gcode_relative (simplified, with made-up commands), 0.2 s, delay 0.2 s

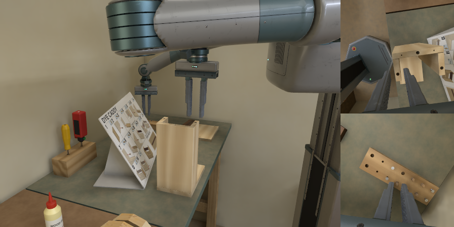R 642 -623 83, 0 0 -100, 100 7 0, 17. L 372 21 292, 0 0 -100, 96 -27 0, 30. Base. Camera 395 825 538, 7 -95 -30, -100 -7 0

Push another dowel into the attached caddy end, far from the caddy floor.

T1 G91 G1 X-0.1 Y0.2 Z-10.5
T2 G91 G1 X0.0 Y0.0 Z0.0 A0.0 B0.0 C0.0 S30.2
